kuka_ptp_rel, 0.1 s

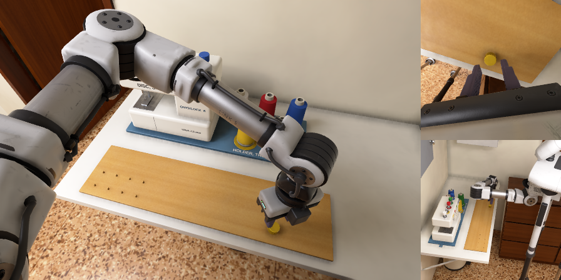R joints -29 93 106 120 -85 -75 -142, 599 -198 70, 0 1 -100, 78 -62 -1, 36. Torso joints 660. Base. Camera 342 -194 588, 54 37 -76, 55 -83 -1

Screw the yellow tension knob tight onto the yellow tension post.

PTP_REL {A1 0.00, A2 -0.18, A3 0.15, A4 -0.14, A5 0.20, A6 0.07, A7 0.08}
